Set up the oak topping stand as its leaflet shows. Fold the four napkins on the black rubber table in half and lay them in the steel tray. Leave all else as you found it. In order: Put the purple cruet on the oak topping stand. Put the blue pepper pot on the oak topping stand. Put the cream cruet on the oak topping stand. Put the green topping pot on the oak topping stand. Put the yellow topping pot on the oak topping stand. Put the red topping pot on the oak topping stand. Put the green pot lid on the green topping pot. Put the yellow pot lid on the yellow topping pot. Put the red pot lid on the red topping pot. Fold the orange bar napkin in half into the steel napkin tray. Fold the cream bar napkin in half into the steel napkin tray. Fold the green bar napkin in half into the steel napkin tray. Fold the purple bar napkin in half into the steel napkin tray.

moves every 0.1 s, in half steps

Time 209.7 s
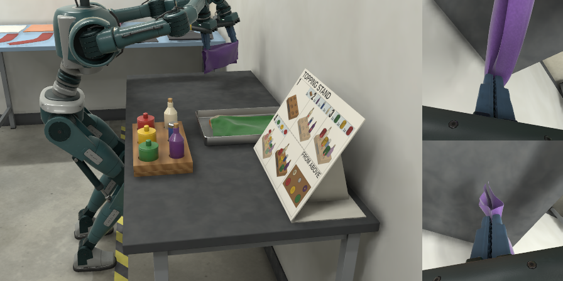C525 R496622760514598515427500568002e468579681 L530622796537593501434525571002e438586814

R491496517504524496500 L519496488500526489500
R492496515504522496500 L519496488499524490500
R494498514503518497500 L516498488498522491500
R495498513501516499500 L512500492499518493500e497498503
R497498511501514499500 L507500493500514494500
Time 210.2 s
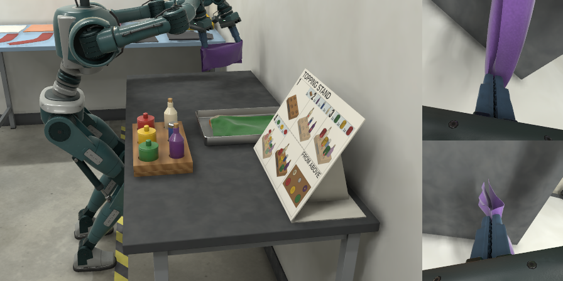C525 R495621764519597515440500580002e467577683 L534621793543590492452530582002e438587814

R498500507501510499500 L506496495499510496500
R498500504 L504498496
R499500501499502499500 L503500497499502499500
hold
R499500501500500500500
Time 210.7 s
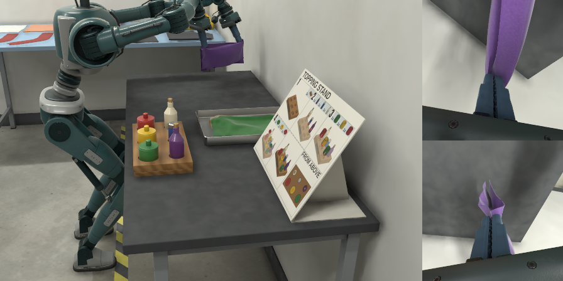C525 R494621765522597513445501584002e467577685 L535621792545588489458532585002e438587814

hold
hold
B500499500
B500497498
B500492495
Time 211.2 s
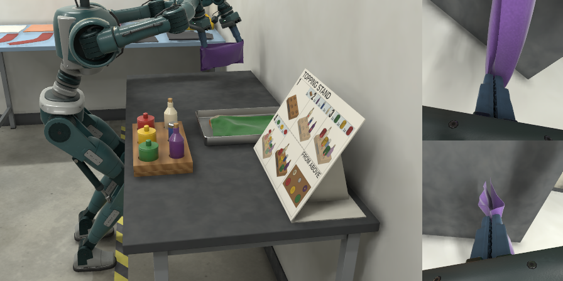C525 R494621765521597514445500584002e467577684 L535621791545588489458532585002e438587813

B499486492
B499480489
B498476486
B498472483
B498469481
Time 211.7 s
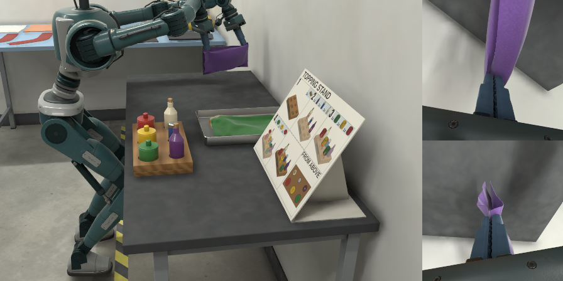C525 R497621748522597513449500586002e466577669 L539621773545588487462532587002e444587799

B498466480
B498465479
B497463478
B497463478
B497464479
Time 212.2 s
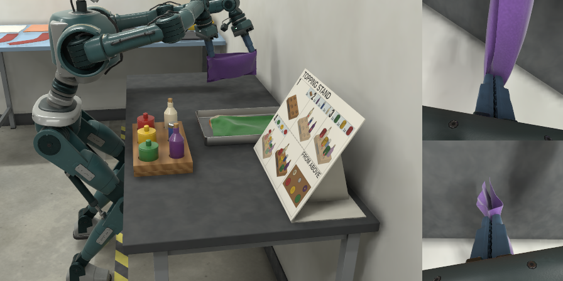C525 R501621719523597511456500590002e464577642 L545621740543589483469532590002e452587774

B498466480
B498469481
B498472483
B499475486
B499480488
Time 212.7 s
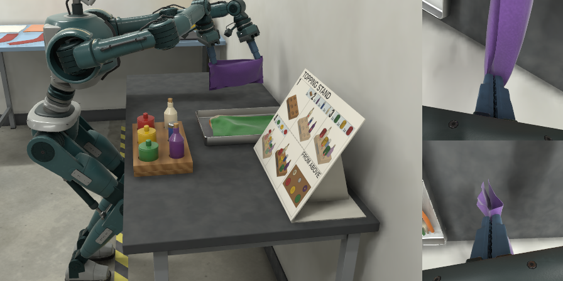C525 R503621694524597510462500593002e460577620 L548620712542588481475532591002e457587752

B499485491
B499491494
B500496498
B501497498
B502493496
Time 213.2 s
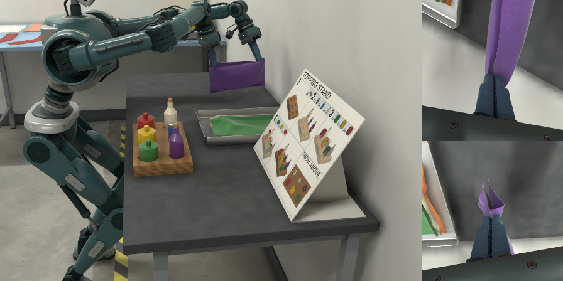C525 R503621686524597509464500593002e459577613 L548621704542588480477532592002e459587746

B503487491
B504481488
B505476485
B506472482
B506469479
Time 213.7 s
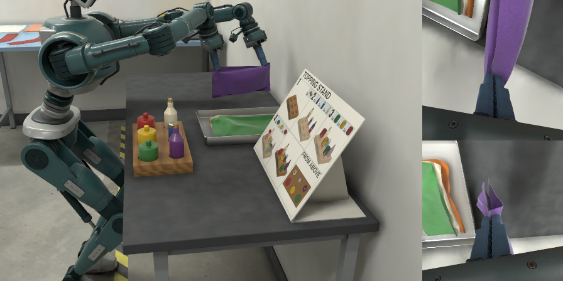C525 R505621672524597508468500595002e458577599 L551621688541588478481532593002e464587731

B507466478
B507464477
L500500500 B508463476
B508464476
B507465477
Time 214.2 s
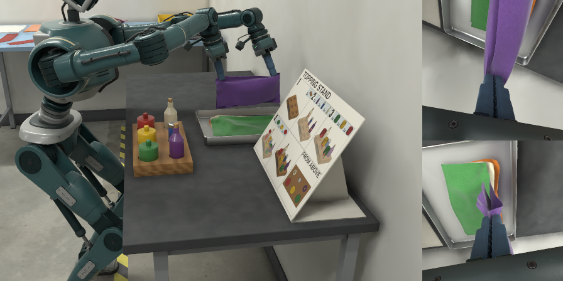C525 R508621642525597506476500597002e455577572 L555621653539588474489532594001e472587704

B507466478
B506468480
B506472482
B505477485
B504482488
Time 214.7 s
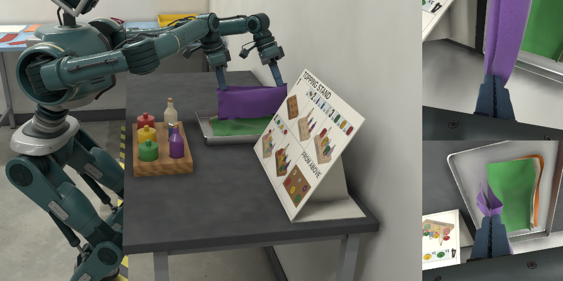C525 R508621613525597504484500599002e450577550 L556621620537589472496532595001e477587680

B503487491
B502493495
hold
hold
hold
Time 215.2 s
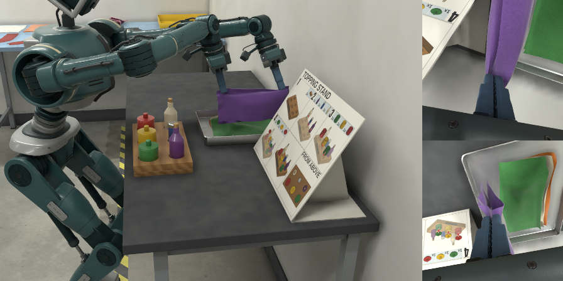C525 R508621607525597504486500599002e449577545 L556621614536588471498532595001e478587675

hold
hold
hold
hold
hold
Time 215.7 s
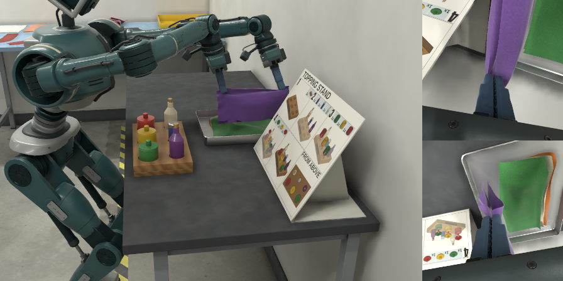C525 R508621607525597504486500599002e449577545 L556621614536588471498532595001e478587675

hold
hold
hold
hold
hold
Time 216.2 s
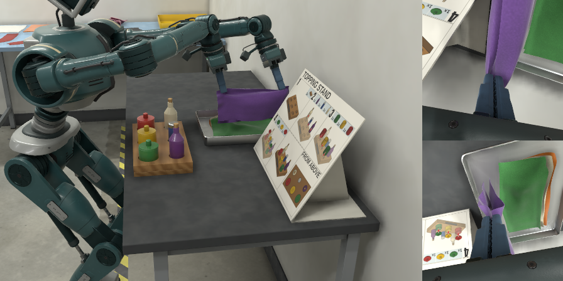C525 R508621607525597504486500599002e449577545 L556621614536588471498532595001e478587675

hold
hold
hold
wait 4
R500506503 L500506503
R500516506 L500514506
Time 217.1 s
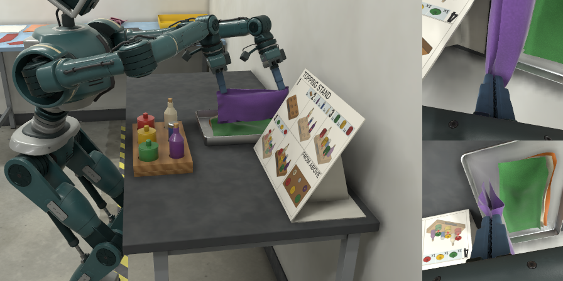C525 R508621607525597504486500599002e449577546 L556621614536588471498532595001e478587675

R500526508 L501526507
R500532511 L501534510
R499536514 L501536513
R498536515 L501534516
R496532517 L498534518
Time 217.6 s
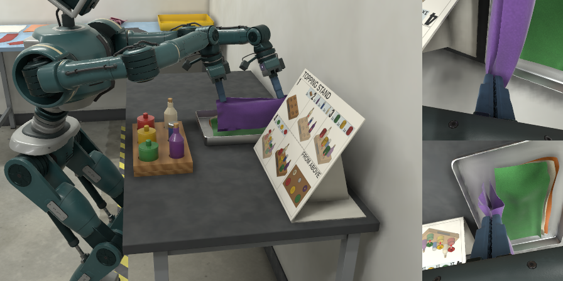C525 R508629610525597503486500599002e451581547 L556629617536588471498532595001e479592680

R498530521 L498530521501500499500
R496528525499502499500 L498528524
R496530525496502498500 L497528527
R496530528 L496528531
R496528531497500500500 L496530531
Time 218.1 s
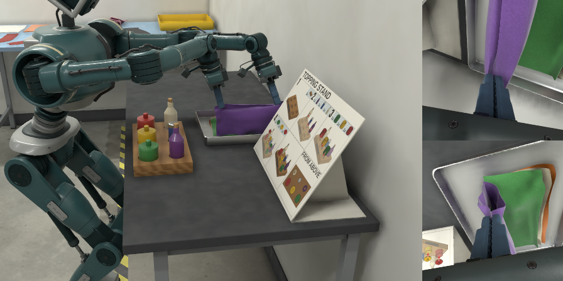C525 R507638618526597501486502599002e453584552 L555638625537588471498532595001e479597688

R496526531494502500500 L496526531
R496524528 L497524530
R496524528497502500500 L497524530
R496524528496502498500 L496524528
R496524528494500500500 L496524528e493508528
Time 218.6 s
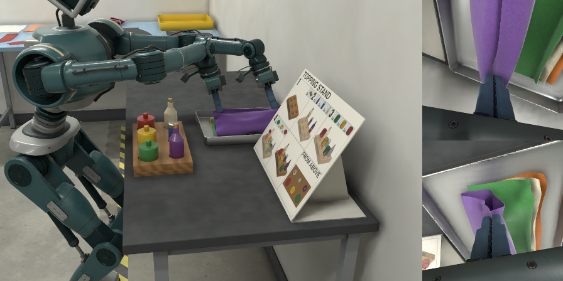C525 R506645626527596497488507599002e455586561 L554645632537588471498532595001e477601697

R495522527494500500500 L496522528e493504528
R496520525496502498500 L496520525
R496520525496502498500 L496522525
R496518525494502500500 L498518524
R496520522 L498518524
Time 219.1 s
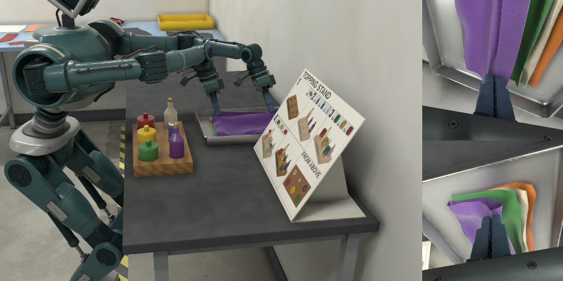C525 R505650633527596492489512599002e455589570 L553650639537588471498532595001e476603703

R498518521497500500500 L498518521
R496516520 L498518521
R496514517497500500500 L496514517
R498512513 L498510513
R498506507 L500506506
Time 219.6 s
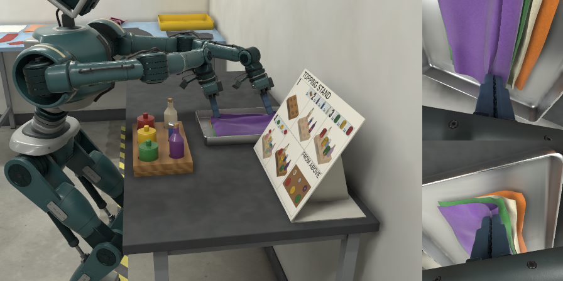C525 R504654637527596490489513598002e455591576 L552654644536588471498532595001e474605707

hold
hold
hold
hold
R500500503500500500530 L500498503500500500530
R500500506503500500500 L500498506
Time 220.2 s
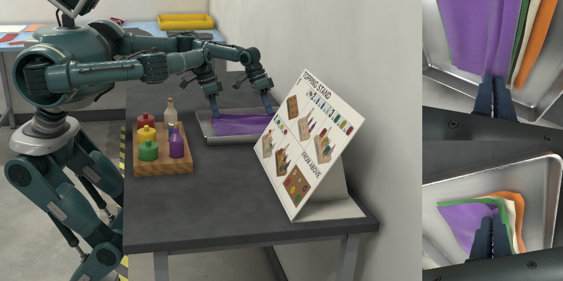C525 R504654637527596490489513599008e455591576 L552654644536588471498532595009e474605707

R498498510506500500500 L498498510
R498496510507500502500 L498498513
R498496513507498502500 L498496513
R498494513507498502500 L498494513
R498488513508498500500 L498488510
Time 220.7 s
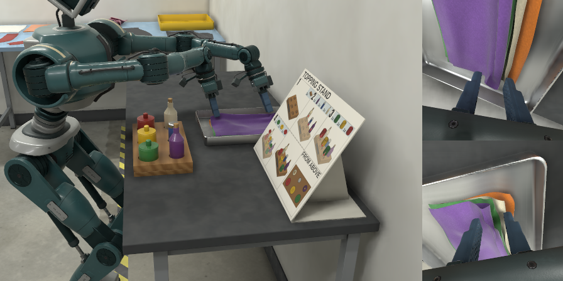C525 R504653640526597497488507599032e455592576 L552653647536589471498532595031e473605710

R500478511508498500500 L498480510
R500468508506498500500 L498468510
R498462507506498500500 L498460510500498500500
R498460507506498500500 L498458507
R498458504504500502540 L498460504500500500540
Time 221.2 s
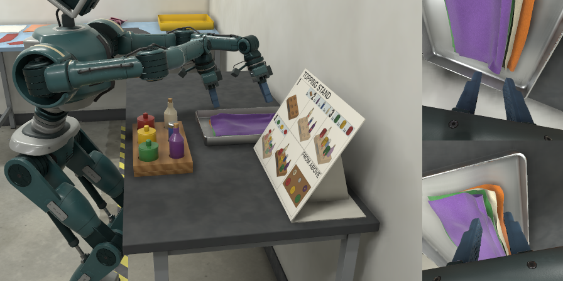C525 R503644643526597503486501599032e455588574 L551643650537588471498532595031e473602712

R494462500501498501540 L496464504500498500540
R489466494500494503540 L491464505501494501540
R481464488500488503540 L484464506503488506540e500474506
R470464482500484506540 L477464510504482507540
R463462474498480507540 L467462514505478509540
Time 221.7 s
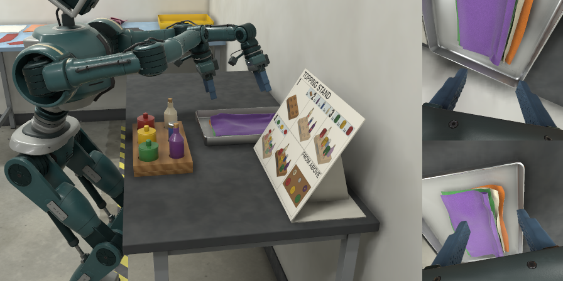C525 R499635640523597505479500598068e455583569 L548635651536590476489530595070e472596713

R457462471497476508540 L461462517507474510540
R453462467495474510538 L457462518507470513500
R451464464497472511500 L451464521506468516500
R452466463497470511500 L447464522506468516500
R451468461494470511500 L442466523506468516500
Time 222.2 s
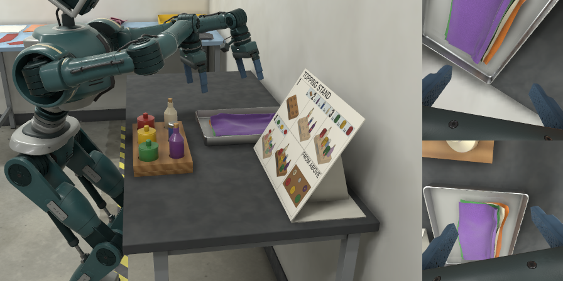C525 R486624630512599507453500588109e453579558 L534624657529595491457521588110e470590716

R454468461493470510500 L441468521504468516500
R458470463493470510500 L441470521502468517500e490476512
R463472463493472510500 L442472520501470516500
R466476466494474508500 L447474519502474514500
R472480472495478507500 L453480516501478513500
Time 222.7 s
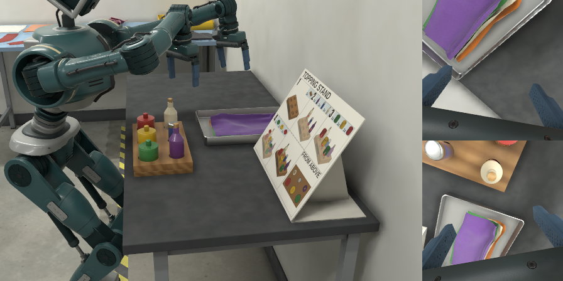C525 R476617622504600503433500574110e450576550 L521617662519598499434513574110e468585720

R480484478494482505500 L461484511501482510500
R486488485496488504500 L473488509500488508500
R491494490497494503500 L481492506500492506500
R495498494499496501500
hold
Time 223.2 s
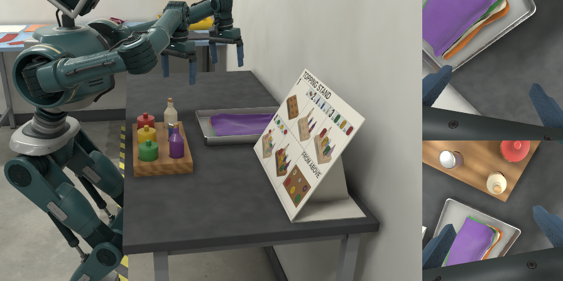C525 R472614618500600500425500567110e449575548 L514614664513599501426509566110e466584722

hold
hold
hold
hold
hold
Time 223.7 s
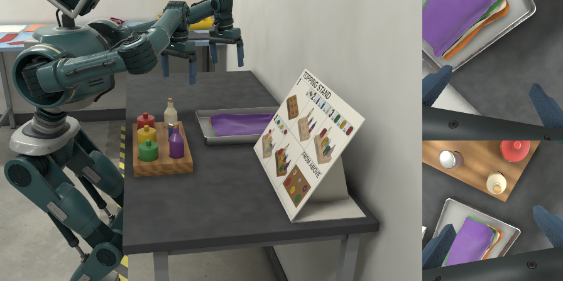C525 R472614618500600500426500567110e449575548 L514614664512599501426509567110e466584722

hold
hold
hold
hold
hold
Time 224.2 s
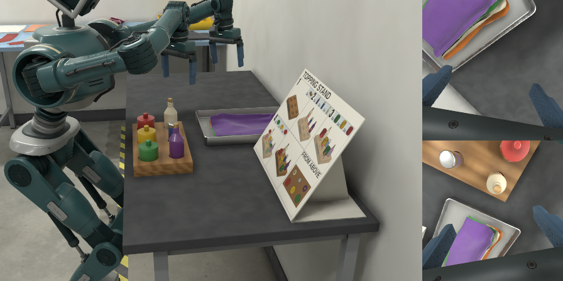C525 R472614618500600500426500567110e449575548 L514614664512599501426509567110e466584722

done
